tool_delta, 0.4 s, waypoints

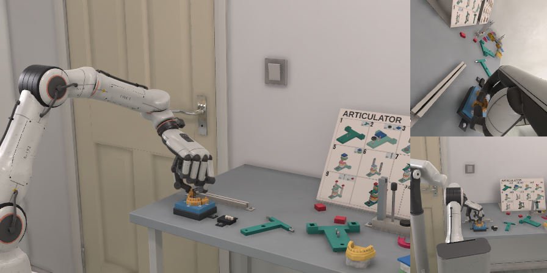R -53 644 1845, -6 98 -21, 82 -7 -56, 0, tips 24 50 154, 26 80 157, 9 64 89, -14 61 79, -31 60 73. Base. Camera 692, -1 25 97, 100 2 0

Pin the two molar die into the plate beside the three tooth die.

R501499503500504500499t501505498i501494497m500500500r500500500l501499500 B500500500
